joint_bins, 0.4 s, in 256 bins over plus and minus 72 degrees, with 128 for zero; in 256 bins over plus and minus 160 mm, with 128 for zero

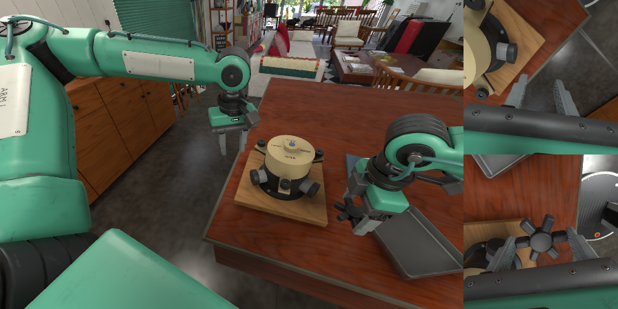R joints 111 36 -102 121 -76 81 -24, 461 -110 175, 1 0 -100, -96 -28 -1, 79. L joints 126 49 -112 120 112 -84 -73, 474 214 235, 1 0 -100, -66 75 0, 42. Torso joints 567. Base. Camera 129 39 558, 66 34 -67, 46 -89 0

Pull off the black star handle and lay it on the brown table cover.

118 136 113 139 107 115 190 161 116 104 140 120 127 131 71 98 128 128 128 128
